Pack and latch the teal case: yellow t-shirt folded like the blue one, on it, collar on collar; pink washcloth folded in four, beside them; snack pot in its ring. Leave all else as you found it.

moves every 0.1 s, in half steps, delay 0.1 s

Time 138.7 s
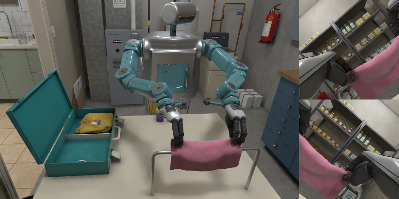C527 R528617387513583447507445417002t515536624i521553625m504553625e473596489 L579617391496584445493555584003t515464624i521446625m504446626e616590501

hold
hold
R500498500 L500498500
R501488498t501516494i500490496m500495497 L501488498t502484495i500510496m501507497e502486497
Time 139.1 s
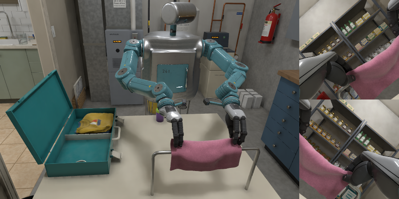C527 R528617387513583447507445417002t515536624i521553625m504553625e473596490 L579617391496583445493555584003t515464624i521446625m504446626e616590501

R499478497t502520493i499488495m500494497 L501478498t502481493i499513495m501508496
R499472497 L502472497t502480493
R499470497i499488495 L502470497
R499468497i500487495 L499468497
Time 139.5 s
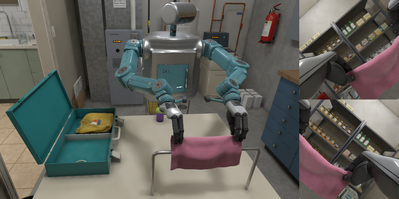C527 R528611386513583447507445417001t515536624i520553625m503552625e473593489 L579611391496583445493555583002t515463624i520446626m504446626e617586500

R499464497 L501466498i500513494
R499462497t502520493 L501462498m500509495
R501460498 L501460498
R500456500m501494498 L500458500
